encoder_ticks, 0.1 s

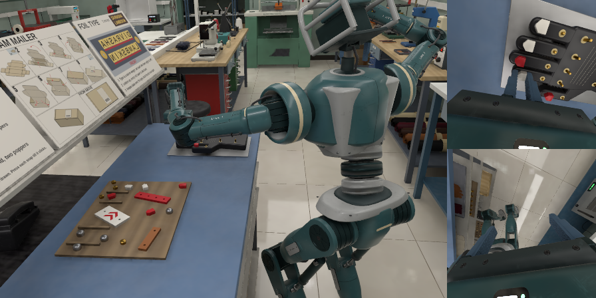R joints 148 67 -107 112 -54 115 -130, 310 -311 321, 0 0 -100, 0 -100 0, 110. L joints 67 48 -55 73 70 -102 -16, 542 375 49, 0 1 -100, -56 -83 -1, 17. Torso joints 320. Base. Camera -787 800 646, 82 -38 -43, -44 -90 -5
3735,2806,830,3325,1437,3354,573,110,2815,2594,1418,2876,2844,889,1866,17,320,0,0,2048

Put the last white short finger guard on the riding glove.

3737,2806,831,3323,1438,3356,573,110,2820,2593,1419,2880,2846,878,1870,9,320,0,0,2048
